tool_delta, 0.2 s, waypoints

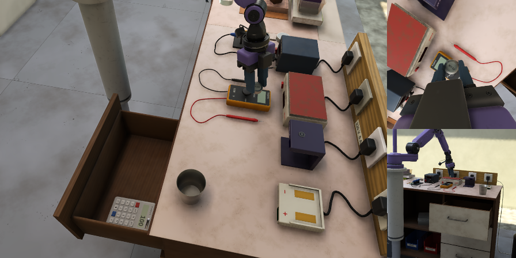R 209 575 591, 20 96 -17, -83 7 -55, 35. Camera 1452, 3 80 59, 100 -4 0

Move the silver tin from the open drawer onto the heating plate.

R516449500501502488494
